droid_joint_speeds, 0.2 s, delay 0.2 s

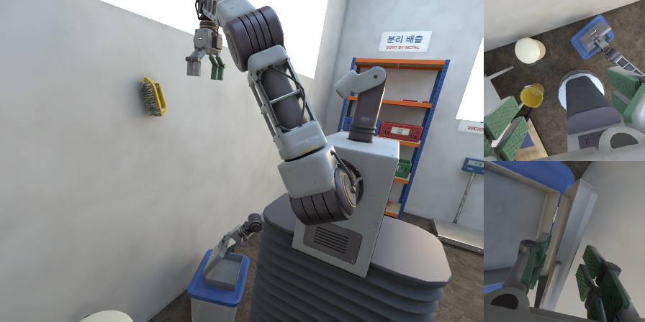R joints 13 39 -46 82 -153 29 107, 584 -242 449, 59 23 -78, 71 31 63, 48. L joints 150 6 -127 53 151 -109 37, 542 57 1305, 0 0 -100, 0 -100 0, 112. Torso joints 208. Camera -51 749 1269, 49 -83 -27, -84 -53 11

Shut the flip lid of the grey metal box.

[-0.45, -0.27, 0.42, -0.32, 0.08, -0.68, -0.57, 0.57, 0.00, 0.00, 0.00, 0.00, 0.00, 0.00, 0.00, 0.00, 0.001]
